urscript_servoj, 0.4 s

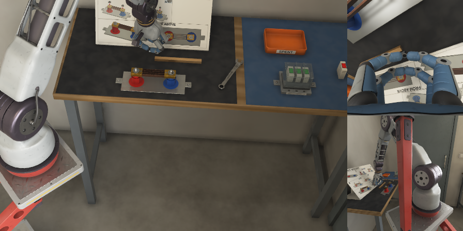R joints -14 36 110 5 20 -103, 825 153 913, 22 9 -97, -39 92 0, 7, tips 18 -12 131, 18 11 131, -18 5 130, -18 -7 130. Torso joints 452. Base. Camera 66 -836 2095, 41 46 -78, 77 -63 3
servoj([-0.2515, 0.6349, 1.9238, 0.0921, 0.3485, -1.8015])
rq_move(240)
set_thumb([0.018, -0.012, 0.131])
set_index([0.018, 0.011, 0.131])
set_middle([-0.018, 0.005, 0.130])
set_ring([-0.018, -0.007, 0.130])
set_torso([0.452])
set_base([0.000, 0.000, 0.0000])

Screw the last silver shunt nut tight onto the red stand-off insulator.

servoj([-0.2694, 0.5633, 2.0024, -0.1474, 0.3694, -1.2112])
rq_move(255)
set_thumb([0.018, -0.010, 0.129])
set_index([0.018, 0.006, 0.128])
set_middle([-0.018, 0.000, 0.127])
set_ring([-0.018, -0.002, 0.127])
